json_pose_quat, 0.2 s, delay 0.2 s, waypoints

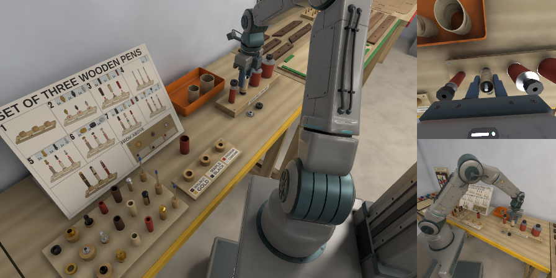R 249 -513 942, 0 0 -100, -44 -90 0, 29. Base. Camera 217 312 1495, 12 -67 -73, -97 -23 5
{"arm": {"position": [0.249, -0.513, 0.942], "rotation": [0.001, 0.974, -0.227, 0.002], "gripper": 0.029}, "base": [0.000, 0.000, 0.000]}

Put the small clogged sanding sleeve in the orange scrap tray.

{"arm": {"position": [0.249, -0.513, 1.004], "rotation": [0.003, 0.974, -0.227, 0.003], "gripper": 0.026}, "base": [0.000, 0.000, 0.001]}
